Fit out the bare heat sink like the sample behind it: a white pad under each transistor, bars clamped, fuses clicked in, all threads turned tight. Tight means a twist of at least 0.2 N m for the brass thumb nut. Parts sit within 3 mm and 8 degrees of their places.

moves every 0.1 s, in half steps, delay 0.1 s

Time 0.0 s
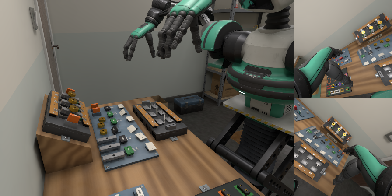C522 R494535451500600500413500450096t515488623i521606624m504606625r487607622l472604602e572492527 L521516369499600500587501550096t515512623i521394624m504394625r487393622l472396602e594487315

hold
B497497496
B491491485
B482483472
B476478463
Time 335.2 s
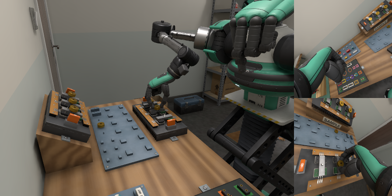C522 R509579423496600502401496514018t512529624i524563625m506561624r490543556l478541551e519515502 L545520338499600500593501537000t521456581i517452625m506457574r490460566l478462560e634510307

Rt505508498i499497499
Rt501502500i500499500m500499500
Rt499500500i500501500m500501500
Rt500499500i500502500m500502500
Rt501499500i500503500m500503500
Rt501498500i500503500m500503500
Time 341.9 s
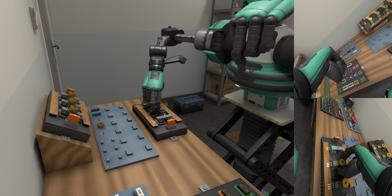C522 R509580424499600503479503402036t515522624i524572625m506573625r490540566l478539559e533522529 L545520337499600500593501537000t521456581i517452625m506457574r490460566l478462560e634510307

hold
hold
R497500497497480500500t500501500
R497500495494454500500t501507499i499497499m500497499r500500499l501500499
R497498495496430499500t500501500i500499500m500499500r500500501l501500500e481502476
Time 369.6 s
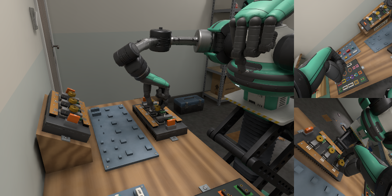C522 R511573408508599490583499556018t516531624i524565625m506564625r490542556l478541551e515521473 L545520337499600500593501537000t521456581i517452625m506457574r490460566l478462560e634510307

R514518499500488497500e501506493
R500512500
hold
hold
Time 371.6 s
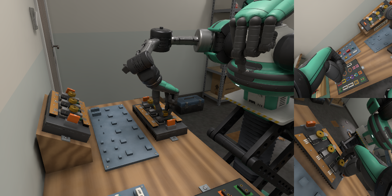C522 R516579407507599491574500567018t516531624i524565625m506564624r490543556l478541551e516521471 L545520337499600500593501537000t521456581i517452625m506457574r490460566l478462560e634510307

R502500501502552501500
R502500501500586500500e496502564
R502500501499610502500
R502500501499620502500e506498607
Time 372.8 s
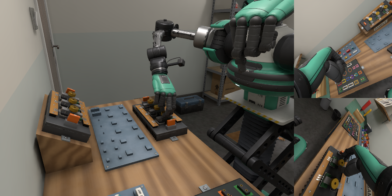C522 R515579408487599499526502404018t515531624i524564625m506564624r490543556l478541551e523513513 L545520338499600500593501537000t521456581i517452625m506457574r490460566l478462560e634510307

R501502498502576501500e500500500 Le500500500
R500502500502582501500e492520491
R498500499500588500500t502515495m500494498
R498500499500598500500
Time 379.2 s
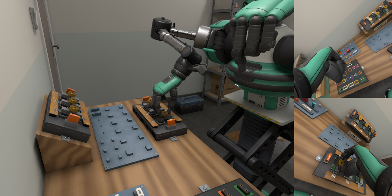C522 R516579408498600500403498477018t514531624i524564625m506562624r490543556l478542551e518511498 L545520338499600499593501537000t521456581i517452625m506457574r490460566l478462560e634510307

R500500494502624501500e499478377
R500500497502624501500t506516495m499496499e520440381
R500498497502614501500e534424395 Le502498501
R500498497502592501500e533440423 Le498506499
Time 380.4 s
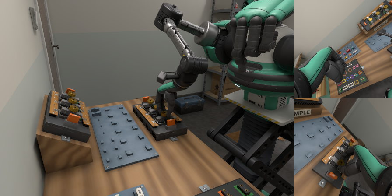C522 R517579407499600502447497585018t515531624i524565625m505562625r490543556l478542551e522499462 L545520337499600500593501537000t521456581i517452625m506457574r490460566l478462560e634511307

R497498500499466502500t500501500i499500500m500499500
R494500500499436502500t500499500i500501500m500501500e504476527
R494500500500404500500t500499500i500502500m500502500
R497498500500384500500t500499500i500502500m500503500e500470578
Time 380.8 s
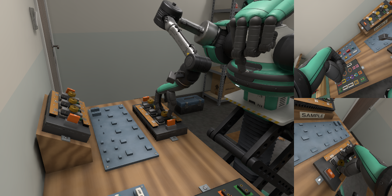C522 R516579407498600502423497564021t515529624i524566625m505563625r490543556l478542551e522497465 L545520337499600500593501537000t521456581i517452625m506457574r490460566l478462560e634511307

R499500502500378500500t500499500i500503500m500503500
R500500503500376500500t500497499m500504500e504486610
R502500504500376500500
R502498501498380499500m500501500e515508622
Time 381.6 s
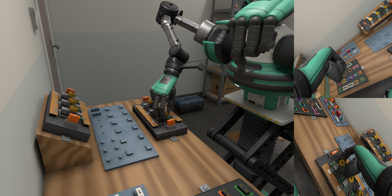C522 R515579408497600501444499417030t515524624i524569625m506569625r490542559l478541553e526494504 L545520338499600500593501537000t521456581i517452625m506457574r490460566l478462560e634511307

R500500500498442499500r500500504l501498504
R497498500498444499500r500500502e496524517
R497498500500440500500r500500502l501499503e481570531
R497498500499436502500l500500502e477592533
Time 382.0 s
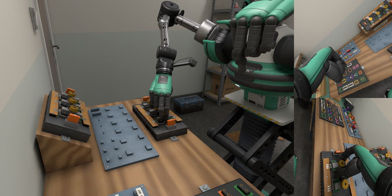C522 R515579408498600501484501401030t515524624i524569625m507570625r490541564l479539558e527494508 L545520337499600500593501537000t521456581i517452625m506457574r490460566l478462560e634511307

R499500502497434500500r500499501e477592518
R500500500500430500500r500499501e479586500
R500500500503412500500e472584471
R498498499500390500500r500500501
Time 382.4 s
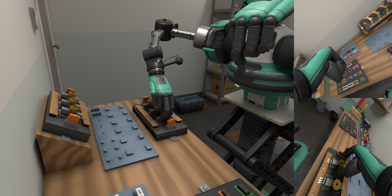C522 R515579408499600501533501406030t515524624i524569625m507570625r490540565l478539559e522512511 L545519338499600500593501537000t521456581i517452625m506457574r490460566l478462560e634511307

R501502498498378499500e467538412
R500498497498376499500
R501500498500376500500e479506385
R503500497502376501500t500503500i500497500m500498500
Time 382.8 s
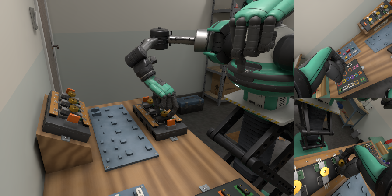C522 R516579408501600500593499464030t515524624i524569625m507570625r490540566l478539560e516522496 L545520337499600500593501537000t521456581i517452625m506457574r490460566l478462560e634511307

R503500497502376501500t500505500i500495500m500496500e497496385
R501500498502380501500
R500500500502400504500t500501500i500496500m500496500e509476424
R500500500502432504500t500503499i500499500m499500500e509468450
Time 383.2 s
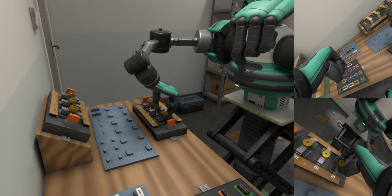C522 R516579407502600500588498547023t516527625i524565625m507566625r490540566l478539560e515523474 L545520337499600500593501537000t521456581i517452625m506457574r490460566l478462560e634511307

R499498502502484504500t500509498i499497499m500498499r500500498l501500498
R499500502502536501500t501515496i499494498m500496498r500500497
R499500502502582501500t500511497i499496498m500497499l501500497e493502552
R499500502500610500500t501512497i499494498m500496499r500500497
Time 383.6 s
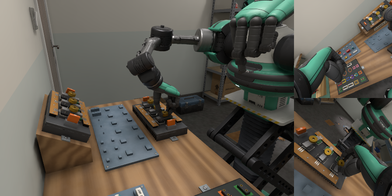C522 R516579407501600501588499547019t515530624i524564625m506564624r490540564l479539558e516519470 L545520337499600500593501537000t521456581i517452625m506457574r490460566l478462560e634511307

R500498503499620502500t502513497i499493498r500500497l501500497
R500498503499624502500t503514496i499491498m500494498r500500497
R502498501500624500500t504515496r500500497l500500498e515494615
R500498500500624500500r500500497l500500498
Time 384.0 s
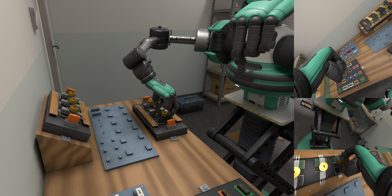C522 R516579408500600501593501464018t514530624i524564625m506563624r490540561l479539555e515521489 L545520337499600500593501537000t521456581i517452625m506457574r490460566l478462560e634511307

R500498500499620502500l500501498e531474602
R502498501497616500500
R502498501497600500500r500501498l500501499e529464559
R502498501497584500500
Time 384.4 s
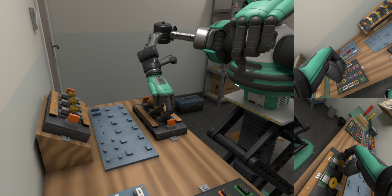C522 R515579408499600501535501406018t515530624i524564625m506563624r490540558l479540553e521516509 L545520338499600500593501537000t521456581i517452625m506457574r490460566l478462560e634511307

R502498501499574502500t504513496m499495498l500501499
R502500501500572500500r499501499
R503500500500572500500e500500503
R500498500502574501500e494518498 Le498504499
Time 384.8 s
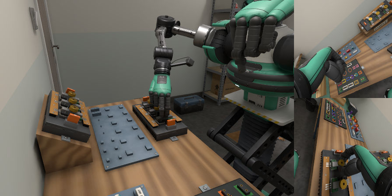C522 R515579408498600501481500402018t515530624i524564625m506563624r490541557l479541551e525509514 L545520337499600500593501537000t521456581i517452625m506457574r490460566l478462560e634511307

R500498500500580503500t503514496r500502499l500501499
R500498497499590502500
R500498497499602502500
R500498497500612500500e469486400
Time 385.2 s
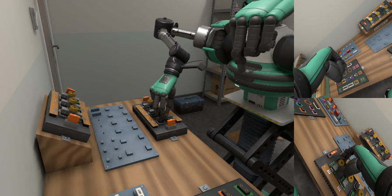C522 R515579408497600500429498430018t515530624i524564625m505563624r490543556l478542551e522511510 L545520338499600500593501537000t521456581i517452625m506457574r490460566l478462560e633511307

R500500497500620500500
R498500499502624501500e478498371
R500500497502624501500e488500375
R500500497503624500500t503514496i498493498m500497499e508466376
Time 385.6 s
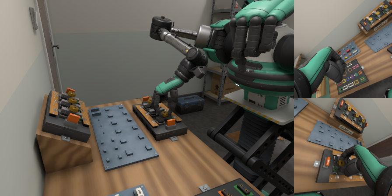C522 R516579408497600500400497507018t515530624i524563625m505562624r490543556l478542551e517510489 L545520338499600500593501537000t521456581i517452625m506457574r490460566l478462560e634511307

R500498497503624500500t503511497i499494498m500498499e527434384 Le500500500
R500498500503606500500t502505499i500498499m500499500e536430408
R500498500500580500500t501500500i501500500m500500499e526464438
R500498500500528500500t501499500i500501500m500501500
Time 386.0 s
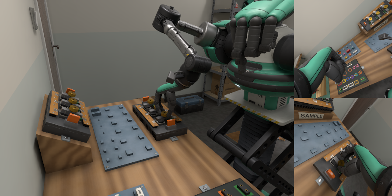C522 R516579407497600502439497580020t514529624i524564625m505564624r490543556l478542551e522499464 L545520337499600500593501537000t521456581i517452625m506457574r490460566l478462560e633511307

R499500502501474498500t501498500i500502500m500501500
R499498502500426497500t501498500i500503500m500502500
R502498501501396498500t500496500i500504500m500504500
R502500501501382498500m500503500
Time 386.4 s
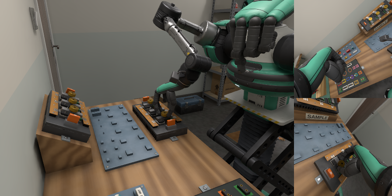C522 R516579407498600501418497556024t516526624i524566625m505565624r490543556l478542551e522497467 L545520337499600500593501537000t521456581i517452625m506457574r490460566l478462560e633511307

R500500503500378500500t500497500i500502500m500501500e500488602
R500500503498376499500t500499500m500501501r500499502l500499501
R502498501498376499500i500501500m501502501r500498506l501498505e512506628
R502500501500382500500r500498504l500498504
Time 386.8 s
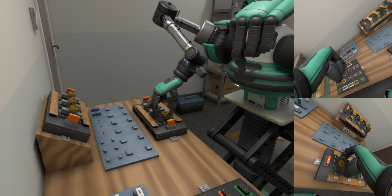C522 R515579408497600501404498472030t515524624i524569625m505568625r490542557l478541551e521495487 L545520337499600500593501537000t521456581i517452625m506457574r490460566l478462560e634511307

R499498502500388500500r500499507l501498506e522512597
R499500502498402499500r500499505
R497498500498420499500r500499505l501500504
R497500500498434499500r500500502l500500502
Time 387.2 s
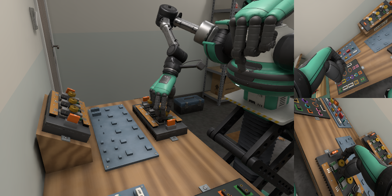C522 R515579408497600501449500414031t515523624i524569625m506569625r490540564l479539558e525497507 L545520338499600500593501537000t521456581i517452625m506457574r490460566l478462560e634511307

R494498500498438499500r500500501e503512518
R496498499498436499500i499500500e492546522
R498498499498434499500e482582521
R500500500498432499500e481588513
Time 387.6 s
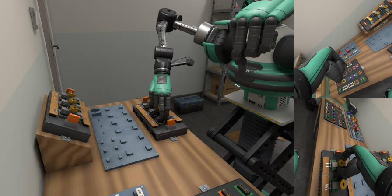C522 R515579408498600501493501400031t515523624i524570625m506569625r490540566l478539559e526501511 L545520337499600500593501537000t521456581i517452625m506457574r490460566l478462560e633511307

R500500500500428500500e480584493
R500502500500408500500e473578464
R500500500500388500500
R501500498498378499500
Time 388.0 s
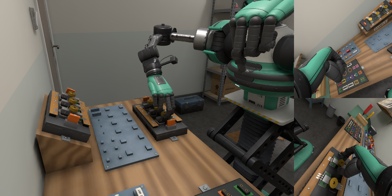C522 R515579408499600501551501414031t515523624i523570625m506569625r490540566l478539559e521519510 L545520338499600500593501537000t521456581i517452625m506457574r490460566l478462560e633511307

R501498496500376500500e473516396
R503500497500376500500
R501498498502374501500t500503500i500498500m500498500e489498383
R501500498502374501500t500505500i500496500m500496500
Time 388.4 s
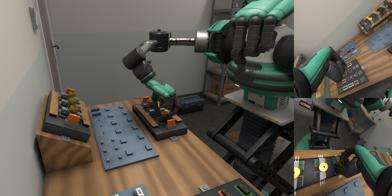C522 R516579408501600500599499485031t515524624i523569625m506569625r490540566l478539559e515524490 L545520337499600500593501537000t521456581i517452625m506457574r490460566l478462560e633511307

R500498497500380503500t500505500i500496500m500496500e504484399
R501500498502402501500t500505500i500496500m500496500e509464424
R500500500503428503500t500504499i500499500m500500499e511450444
R499500502502460504500t500509497i500498499m500498499r500500498l501501498
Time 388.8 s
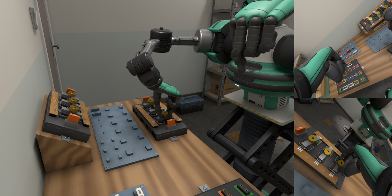C522 R516579407502600500581498558022t516528625i523565625m506565625r490540566l478539559e516521470 L545520337499600500593501537000t521456581i517452625m506457574r490460566l478462560e633511307

Rt501515495i499494498m500496498r500500497
Rm500495498l501500497
R500498503502500501500t500515496i499492498m500494498r500500497l500500498
Rr500500497l500500498
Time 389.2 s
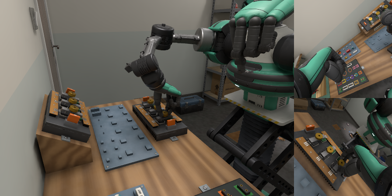C522 R516579407501600501574499567019t516530624i523565625m506563624r490540563l479539557e517518467 L545520337499600500593501537000t521456581i517452625m506457574r490460566l478462560e633511307

R502498501502504501500r500500497l500500498
R500498500499526502500i499494498r500500497l501501498e498496512
R499498502499552502500l500501498
R500498503499584502500r500501497l500501498
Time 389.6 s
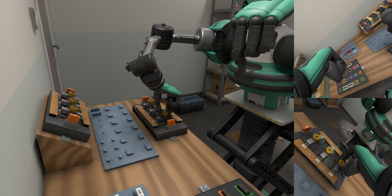C522 R516579407500600501582499558018t515530624i523564625m507563624r490540560l479540554e517517468 L545520337499600500593501537000t521456581i517452625m506457574r490460566l478462560e633511307

R500498503500608500500e493500583
R500498503500620500500t503515495l500501498
R500498503500624500500r499501499e505492609
R500498503497624500500
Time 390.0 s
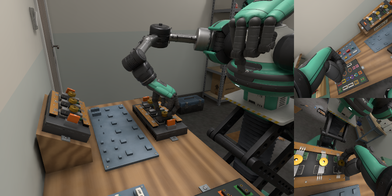C522 R516579408500600501599501485018t514530624i523564625m507563624r490541557l478541552e515518483 L545520337499600500593501537000t521456581i517452625m506457574r490460566l478462560e634511307

R500498503497624500500e525482613
R500498503499618502500t503514496i499493498m499494498r500501499
R502496501499610502500e534462581
R502496501497596500500
